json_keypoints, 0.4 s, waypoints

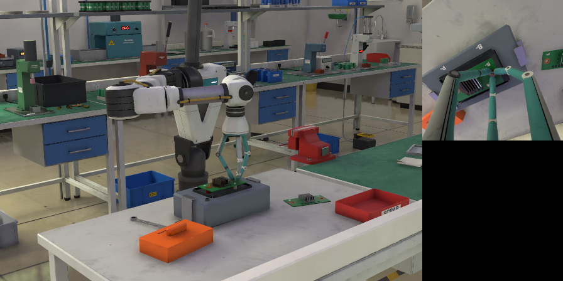R 403 -209 109, 0 1 -100, 91 42 0, 10, tips 0 -11 199, 9 5 199, -11 6 198. Base. Camera 1605 -1598 671, -67 71 -23, 73 68 -1
{"arm": {"points": [403.5, -210.1, 228.5, 389.8, -215.4, 108.5, 416.7, -202.9, 108.5], "thumb": [0.0, -10.7, 199.0], "index": [9.0, 4.9, 199.3], "middle": [-11.1, 6.4, 198.1]}, "base": [0.0, 0.0, 0.000]}

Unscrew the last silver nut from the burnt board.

{"arm": {"points": [403.8, -210.1, 227.5, 387.1, -210.7, 107.5, 419.3, -209.4, 107.4], "thumb": [0.0, -11.8, 199.0], "index": [10.1, 6.0, 199.3], "middle": [-12.3, 7.5, 198.3]}, "base": [0.1, 0.2, 0.000]}
